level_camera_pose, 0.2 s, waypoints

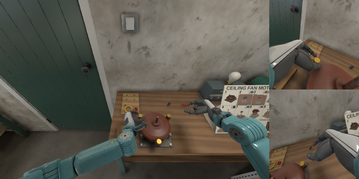R 276 429 324, -63 65 43, 57 0 82, 20, tips 15 22 124, 15 72 125, 6 44 74. L 29 532 342, 61 57 54, 66 0 -75, 18, tips 16 -24 124, 15 -70 125, 6 -43 74. Base. Head 0 43. Camera 631, 0 68 73, 100 0 0
R569607331437565543557500582020t500500500i500500500m500500500 L507633336561557554566500425018t500500500i500500500m500500500 B500500500 E500500

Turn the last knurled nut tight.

R569607331437565543557500582021 L508633335547557567582499443018t500501500
